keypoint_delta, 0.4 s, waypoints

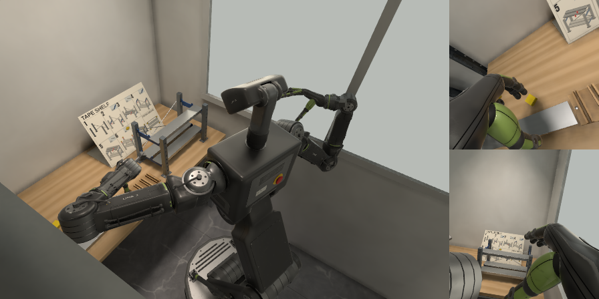R 323 616 920, -76 64 -12, -58 -58 57, 96, tips 15 -12 123, 21 106 124, 4 106 125, -13 107 122, -28 104 102. L -373 938 697, 0 100 0, 94 0 -35, 73, tips 15 -3 124, 24 -91 126, 6 -91 126, -10 -40 66, -22 -39 59. Base. Camera 1863, 6 69 72, 100 -8 0

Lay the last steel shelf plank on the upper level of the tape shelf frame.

R500500499500500501501500501t500500500i500500500 L432594398499499485505500518t500500500i500500500m500500500r500500500l500500500 B500500500
